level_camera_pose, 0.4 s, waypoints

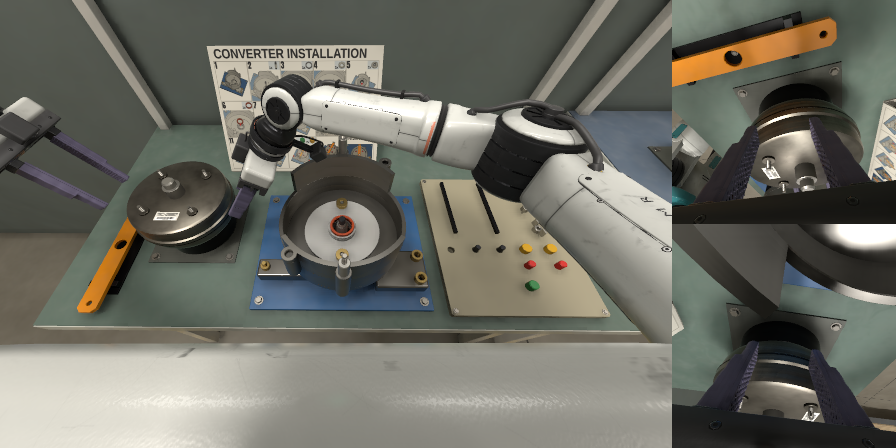R -206 420 334, -54 84 0, -1 0 -100, 61. L -456 384 329, 51 86 -7, 12 0 99, 61. Base. Head 0 57. Camera 518, 0 84 54, 100 0 0
R448605334446584500499500400061 L386596332551586493512500599061 B500500500 E500500

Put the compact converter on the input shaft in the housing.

R449605334446584500500500400061 L386605334555584499501500600061 E501500
